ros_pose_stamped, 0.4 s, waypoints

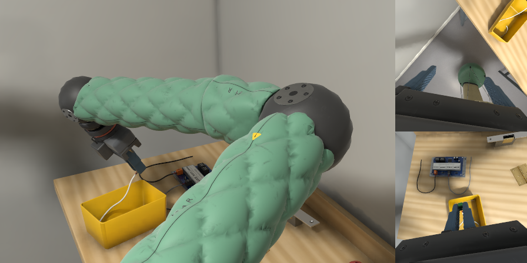R 788 143 134, 47 -16 -87, -31 -95 0, 10. L 547 337 292, 0 0 -100, 0 -100 0, 110. Camera -8 -557 689, 75 51 -42, 54 -84 -5
right_pose: {position: {x: 0.7877, y: 0.1429, z: 0.1345}, orientation: {x: 0.954, y: -0.154, z: 0.253, w: 0.041}}
right_gripper: {position: 0.0096}
left_pose: {position: {x: 0.5470, y: 0.3367, z: 0.2919}, orientation: {x: 1.000, y: -0.001, z: -0.001, w: 0.001}}
left_gripper: {position: 0.1100}

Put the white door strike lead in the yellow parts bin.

right_pose: {position: {x: 0.7900, y: 0.1308, z: 0.0776}, orientation: {x: 0.970, y: -0.157, z: 0.185, w: 0.028}}
right_gripper: {position: 0.0000}
left_pose: {position: {x: 0.5471, y: 0.3366, z: 0.2915}, orientation: {x: 1.000, y: 0.000, z: 0.000, w: 0.000}}
